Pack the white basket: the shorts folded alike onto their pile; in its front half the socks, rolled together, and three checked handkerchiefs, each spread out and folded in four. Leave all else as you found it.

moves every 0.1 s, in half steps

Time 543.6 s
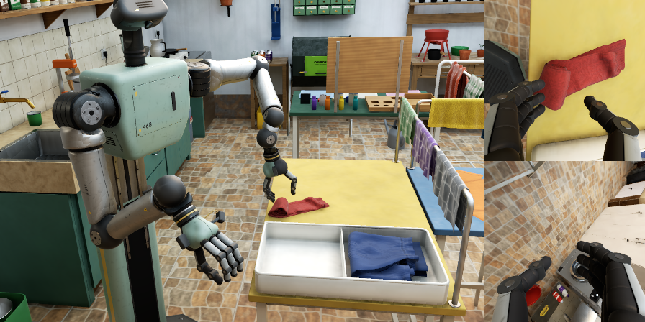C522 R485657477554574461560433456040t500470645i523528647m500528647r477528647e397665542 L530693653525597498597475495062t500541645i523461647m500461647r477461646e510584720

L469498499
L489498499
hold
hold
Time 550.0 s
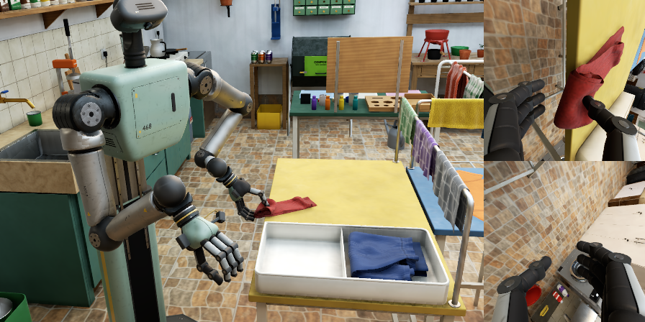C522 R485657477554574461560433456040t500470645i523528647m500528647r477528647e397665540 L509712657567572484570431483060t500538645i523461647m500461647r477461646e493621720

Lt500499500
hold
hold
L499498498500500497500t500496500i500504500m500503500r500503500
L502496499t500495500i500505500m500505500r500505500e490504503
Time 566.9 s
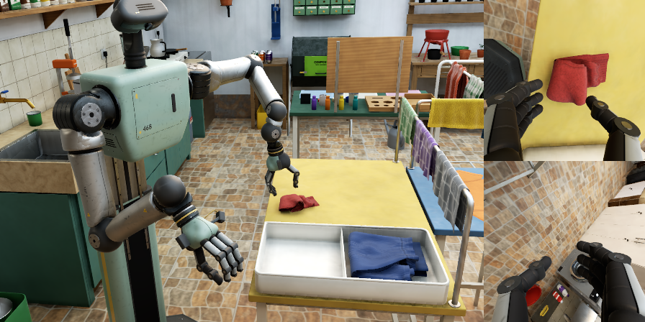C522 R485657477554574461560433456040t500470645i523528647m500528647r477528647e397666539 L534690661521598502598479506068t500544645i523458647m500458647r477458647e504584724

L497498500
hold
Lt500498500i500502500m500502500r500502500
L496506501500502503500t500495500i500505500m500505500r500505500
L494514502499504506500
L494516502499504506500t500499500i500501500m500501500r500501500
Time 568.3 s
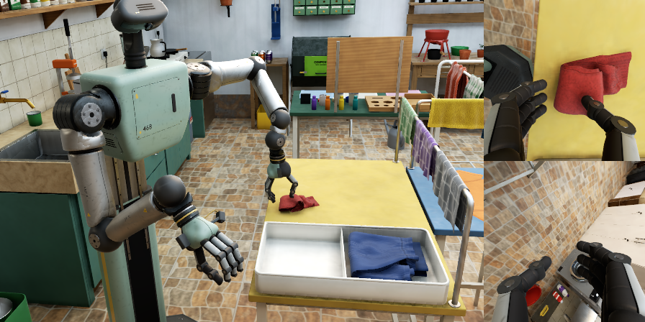C522 R485657477554574461560433456040t500470645i523528647m500528647r477528647e397666539 L532700663511599500599489498054t500536645i523465647m500465647r477464647e507585722

L494514502500506500500i500499500m500499500
L496508501
hold
L497498500
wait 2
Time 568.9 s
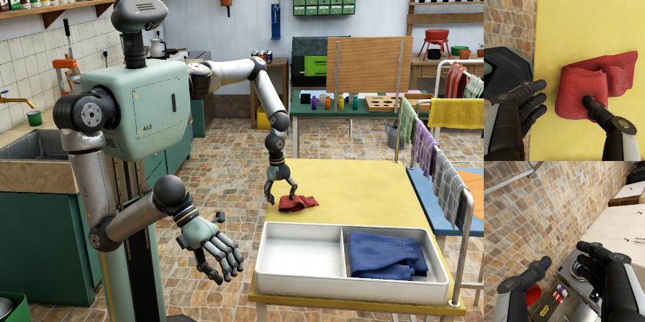C522 R485657477554574461560433456040t500470645i523528647m500528647r477528647e397666539 L531702663511599499599489495057t500538645i523463647m500464647r477464647e508585721

L497502500
L497506500
L497508500
L497506500
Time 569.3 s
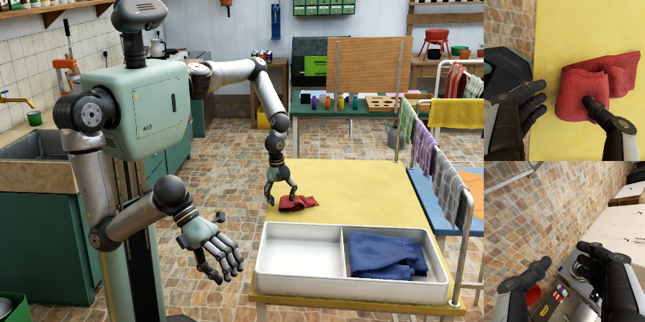C522 R485657477554574461560433456040t500470645i523528647m500528647r477528647e397666539 L531703663511599499599489495057t500538645i523463647m500464647r477464647e508586721

L497506500
L497506500
L497506500
L498508501501500502500
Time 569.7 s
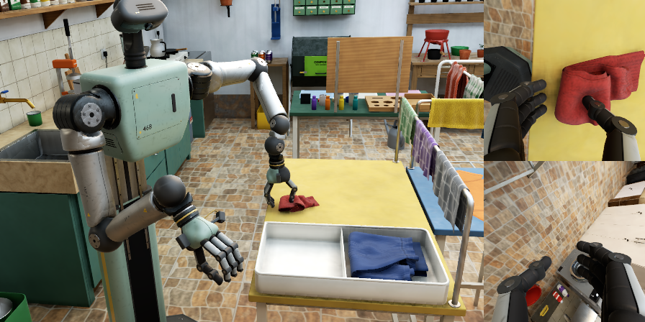C522 R485657477554574461560433456040t500470645i523528647m500528647r477528647e397666539 L531705663511599499599489495057t500538645i523463647m500464647r477464647e509586720

L498508501
L497498500500500500500
Lt500499500
hold
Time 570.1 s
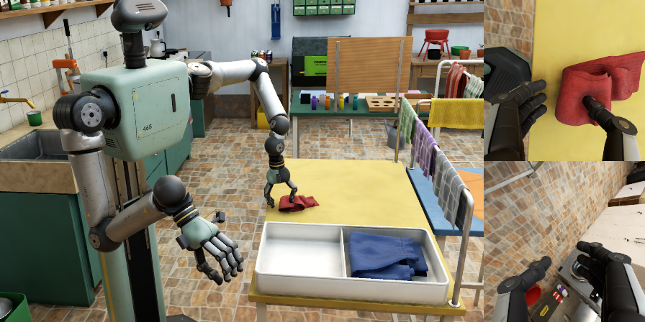C522 R485657477554574461560433456040t500470645i523528647m500528647r477528647e397666539 L531705663511599500599489495057t500538645i523463647m500464647r477464647e509586720

hold
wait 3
L497500500
L494502499
L488502502t500498500
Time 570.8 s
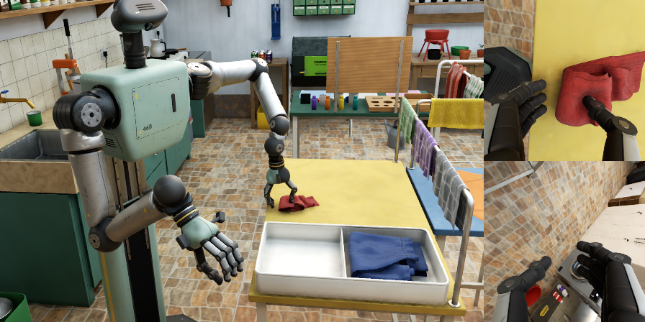C522 R485657477554574461560433456040t500470645i523528647m500528647r477528647e397666539 L531706663511599500599489495057t500539645i523463647m500464647r477464647e509586720

L481500502
L476500502500500500500
L471500503
L471500503500500500500
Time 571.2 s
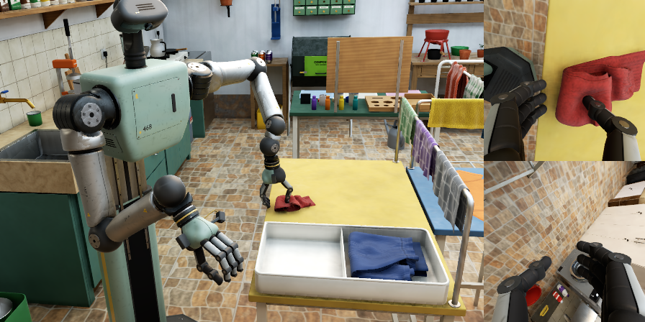C522 R485657477554574461560433456040t500470645i523528647m500528647r477528647e397666539 L527705663511599500599489495057t500539645i523463647m500464647r477464647e508586721

L471500503500500500500
L473500501500500497500
L474500503499500493500
L475502504499502486500t500497500
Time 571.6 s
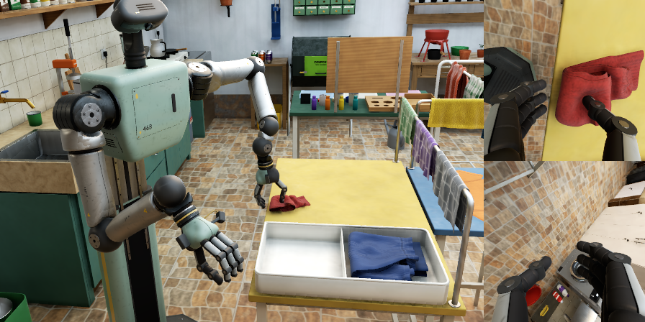C522 R485657477554575461560433456040t500470645i523528647m500528647r477528647e397666539 L521706664516599499599484495057t500538645i523463647m500464647r477464647e506585723

L477502503499502480500
L478504502498502478500
L480504501497502477500
L480504501498500478500
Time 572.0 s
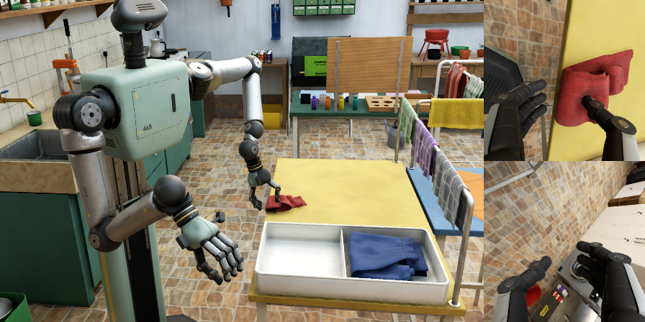C522 R485657477554574461560433456040t500470645i523528647m500528647r477528647e397666539 L518707664530595498595470494056t500537645i523463647m500464647r477464647e503585725

L483504501498500478500
L484504500498502478500
L486504501498502481500t500499500
L488504502499502483500
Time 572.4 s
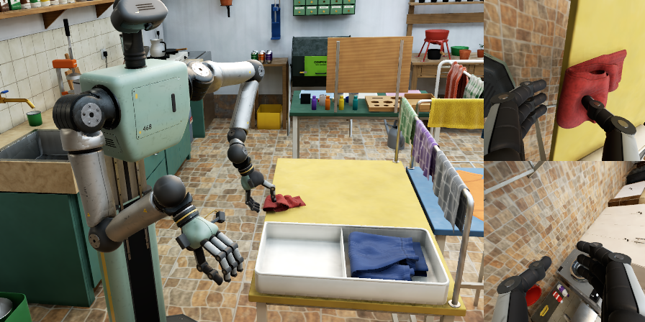C522 R485657477554574461560433456040t500470645i523528647m500528647r477528647e397666539 L515708664545589497589455494056t500537645i523463647m500464647r477464647e506589723

L488506502498500481500e529562469
L488506502498500481500e518580465
L490506503499500483500t500500501e509580467
L493504501499500486500e503566472
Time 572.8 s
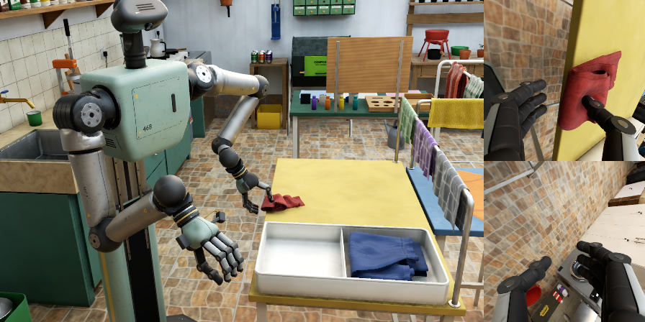C522 R485657477554575461560433456040t500470645i523528647m500528647r477528647e397666539 L513709665555583496583445494056t500537645i523463647m500464647r477464647e510603716

L494502499498500488500
L492504496500502490500e482544497
L492504496500502490500t500500499e462540513
L492504499500500490500e452534523
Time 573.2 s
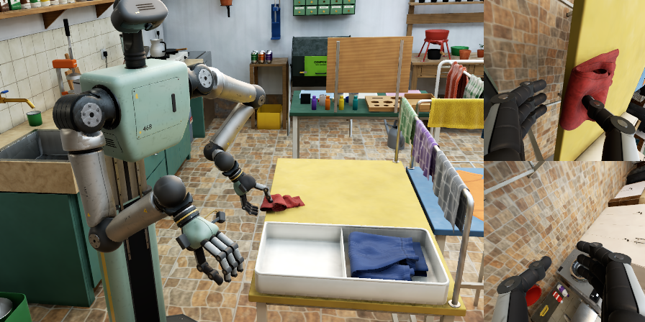C522 R485657477554575461560433456040t500470645i523528647m500528647r477528647e397666539 L512710664561579495579439494057t500538646i523463647m500464647r477464647e506613715

L490504498498500491500e445530524
L491502502500500490500t500499499e441524529
L495502504500500490500e442520526
L494504502500500490500e449518520
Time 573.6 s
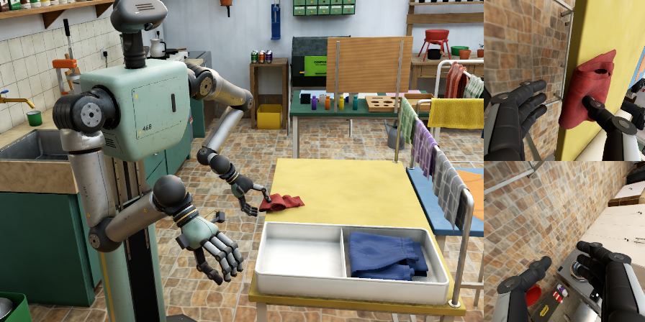C522 R485657477554574461560433456040t500470645i523528647m500528647r477528647e397666539 L511711665566575495575434494057t500538645i523463647m500464647r477464647e494618721

L494502502500500490500e457516517
hold
hold
hold
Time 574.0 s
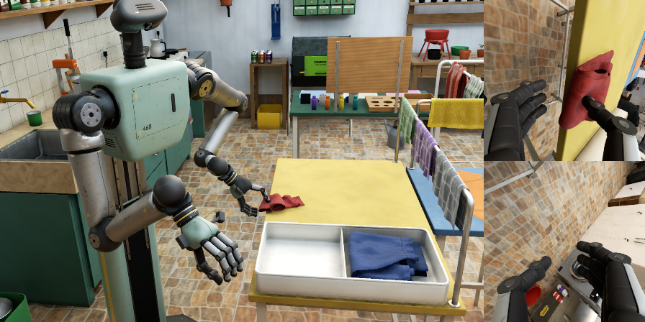C522 R485657477554574461560433456040t500470645i523528647m500528647r477528647e397666539 L510711665569572494572431494056t500538644i523463647m500464647r477464647e488620723

hold
L497500500
Lt500500501
hold
Lt500498501i500502500m500502500r500502500
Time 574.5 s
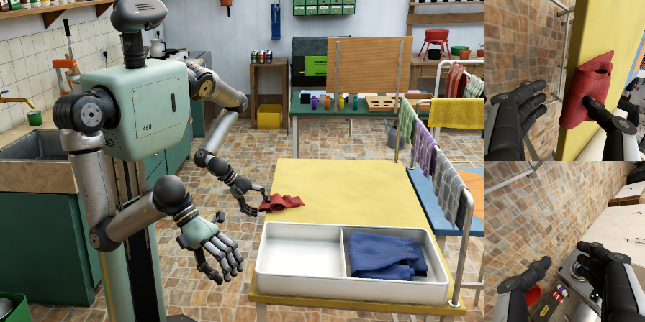C522 R485657477554574461560433456040t500470645i523528647m500528647r477528647e397666539 L510712665569572495572431494057t500538645i523463647m500464647r477464647e488620723

L500498500500500497500t500495500i500505500m500505500r500505500e493502503
L502496499499500496500t500495500e485504504
L500496500499500496500t500495500i500505500m500505500r500505500e485504504
L500496500499500496500t500495500i500505500m500505500r500505500e487504503
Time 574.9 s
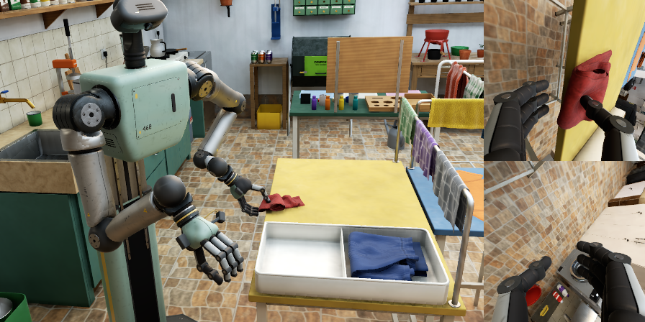C522 R485657477554574461560433456040t500470645i523528647m500528647r477528647e397666539 L511711665571571494570429494048t500534645i523468647m500468647r477469647e486621724

L502496499501500494500t500494500i500505500m500505500r500505500e487506503
L502496499501500494500t500494500i500505500m500505500r500505500e485506504
L502496499499500496500t500494500i500505500m500505500r500505500e485504504
L500496500499500496500t500494500i500505500m500505500r500505500e485504504
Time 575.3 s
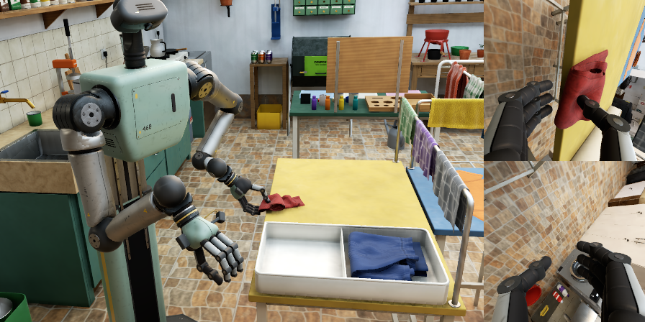C522 R485657477554575461560433456040t500470645i523528647m500528647r477528647e397666539 L512710665573568494568427495037t500529645i523474647m500474647r477474647e483622724

L500496500501500494500t500494500i500505500m500505500r500505500e483506504
L502496499501500494500t500494500i500505500m500505500r500505500e484506503
L500496500499500496500t500494499i500505500m500505500r500505500e487504503
L502496499499500496500t500494499i500505500m500505500r500505500e487502503
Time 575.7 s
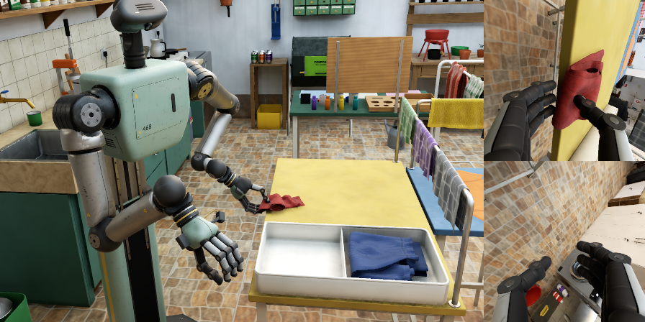C522 R485657477554574461560433456040t500470645i523528647m500528647r477528647e397666539 L513710665575565494565424495026t500523645i523479647m500480647r477480647e479623725

L502494499t500494499i500505500m500505500r500505500e487500503
L499494498499500498500t500495500i500505500m500505500r500505500e491498505
L500494500t500495500i500505500m500505500r500505500e494496505
L502494499t500495500i500505500m500505500r500505500e494496505
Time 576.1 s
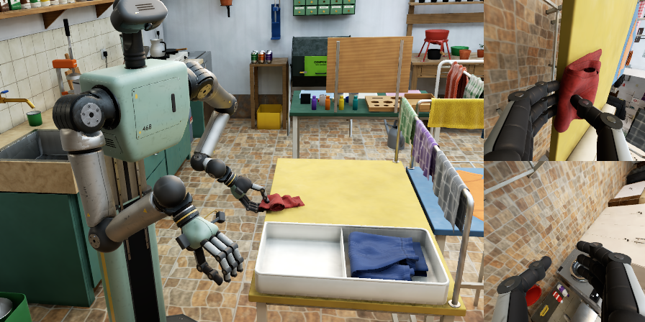C522 R485657477554575461560433456040t500470645i523528647m500528647r477528647e397666539 L513709665576564494564423495016t500518645i523485647m500485647r477486647e477623726

L502494499t500495500i500505500m500505500r500505500e493496503
L500494500t500495500i500505500m500505500r500505500e491496505
L500494500t500494500i500505500m500506500r500506500e491496505
L500494500t500494500i500506500m500506500r500506500e494496505
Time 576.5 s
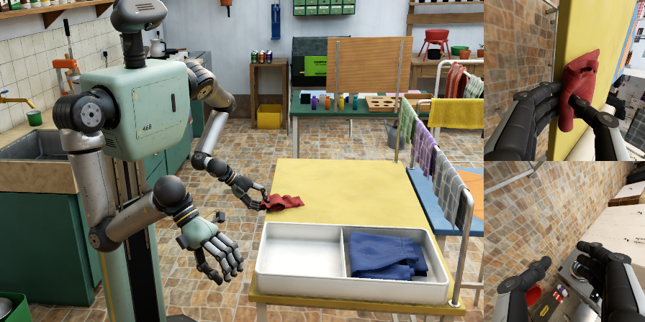C522 R485657477554574461560433456040t500470645i523528647m500528647r477528647e397666539 L514708665576564494564423495008t500514646i523490647m500489647r477491647e475622727

L500494500501500502500t500493499i500506499m500507499r500506499e495492507
L497494500502500506500t500498499i500506500m500508499r500506500e501488507
L497494500500500510500i500506499m500504498r500506499e509480508
L497494500500500510500i500506499
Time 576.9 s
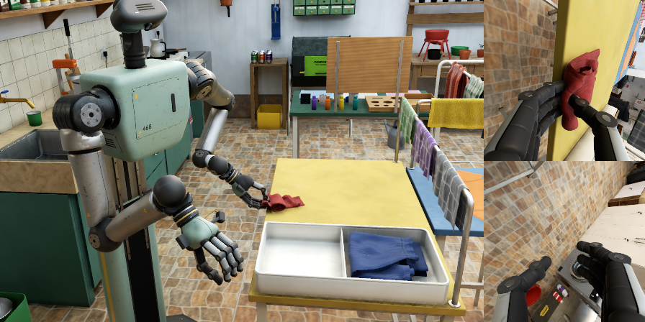C522 R485657477554574461560433456040t500470645i523528647m500528647r477528647e397666539 L514707665573568494567426495007t500515647i523495648m500491649r477496648e475619728

L497494500t500492497i500502498m500506497r500502498
Lt500488496i500502498m500508497r500503498
Lt500486495i500504498m500509497r500504498
hold
hold
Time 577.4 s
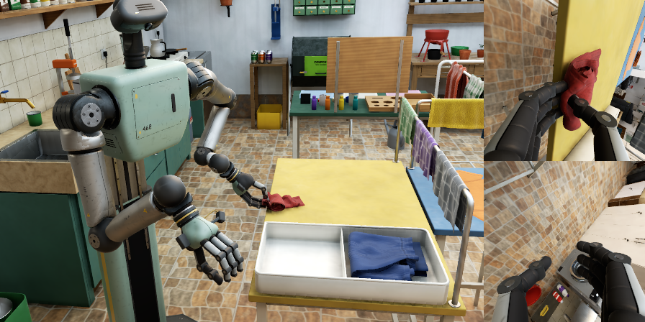C522 R485657477554574461560433456040t500470645i523528647m500528647r477528647e397666539 L514707665572569494569428495006t500513646i523496646m500490648r477497647e476618729

Li500504498
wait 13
R497494500e501494502 L497492500
R497482500e501482502 L497482500e497482503
R497468500e501468502 L497468500e496468501
R497456500e500460497 L497456500e500458500
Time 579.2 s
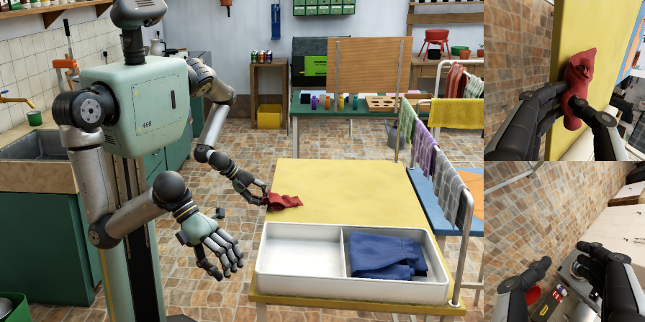C522 R485653477554574461560433456040t500470645i523528647m500528647r477528647e397662539 L514703665572569494569428494006t500513646i523496646m500490648r477497647e476614729

R497446500e498456488 L497446500e504452502
R497448500e498456488 L499448498e504454502
R497456500e500458497 L500454500e500458500
R497460500e500460500 L498458501e500460500
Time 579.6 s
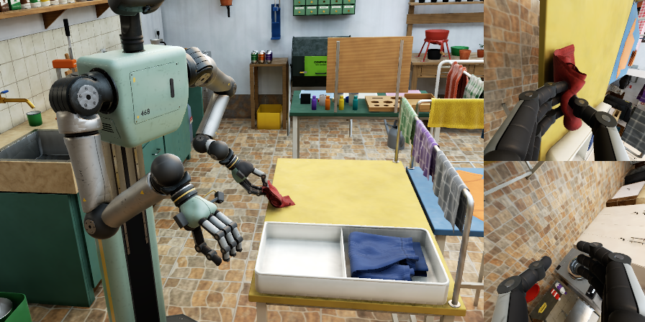C522 R485644477554574461560433457040t500470645i523528647m500528647r477528647e397652537 L514693664572569494569428495006t500513646i523496646m500490648r477497647e477604729

R497460500e501460502 L497460500e500460500
R497458500e501460502 L497458500e500460500
R497460500e501462502 L497460500e498460501
R497460500e501460502 L497458500e498460501
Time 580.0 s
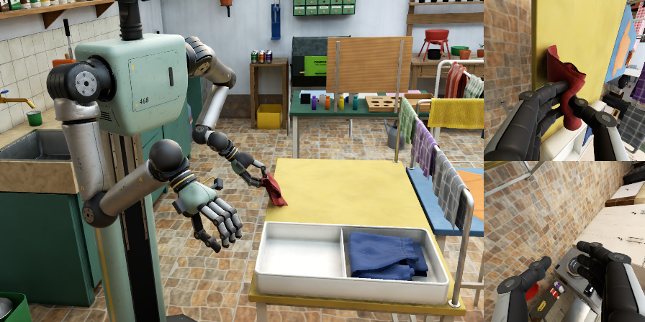C522 R485635477554575461560433456040t500470645i523528647m500528647r477528647e397643537 L514684665572569494569428495006t500513646i523496646m500490648r477497647e477595729

R497462500e501460504 L497460500e499462498
R497470500e501462514 L497470500e497464497
R497480500e503474516 L497482500e496476498
Re501492507 L497494500
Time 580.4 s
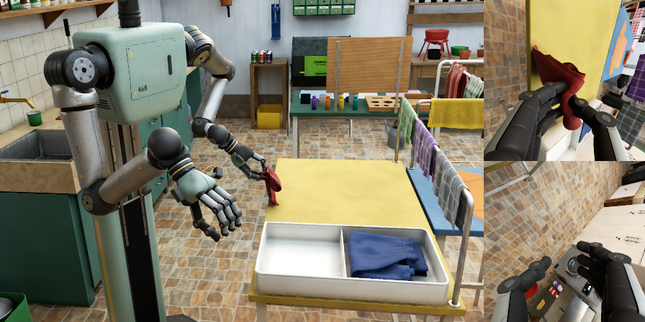C522 R485627477554574461560433456040t500470645i523528647m500528647r477528647e397636540 L514677665572569494569428495006t500513646i523496646m500490648r477497647e476588729

hold
hold
hold
hold
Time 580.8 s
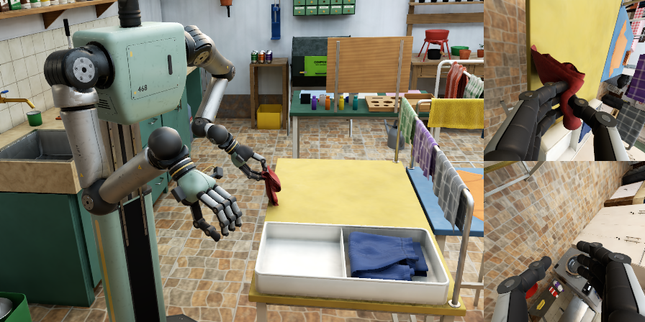C522 R485627477554575461560433456040t500470645i523528647m500528647r477528647e397636539 L514677665572569494569428495006t500513646i523496646m500490648r477497647e476588729

L510482497501498504500
L523468494500496510500
L528466490500496513500
L528468490500496513500
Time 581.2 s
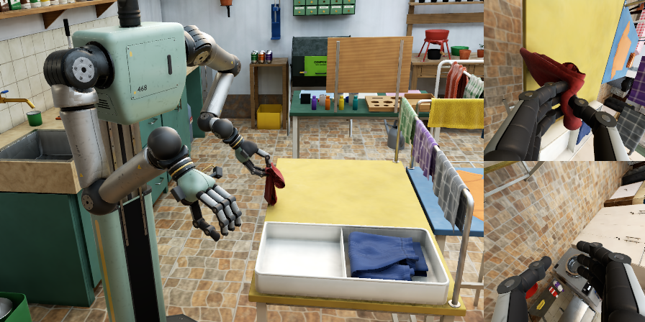C522 R485627477554574461560433456040t500470645i523528647m500528647r477528647e397636539 L518672664567574496574432496006t500513646i523496646m500490648r477497647e484582729

L528468487500494513500
L527468486500494513500
L524470486500496510500
L523474487500496510500
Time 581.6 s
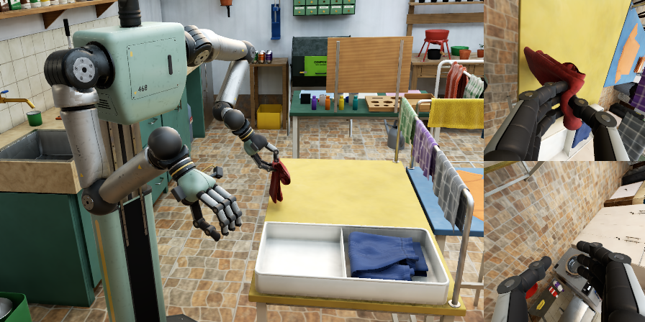C522 R485627477554574461560433456040t500470645i523528647m500528647r477528647e397636539 L524666661561579498579439498006t500513646i523496647m500490648r477497647e499568726

L519480485500496510500
L514484489501496507500
L510484490498496507500
L509486492499496508500e535436467
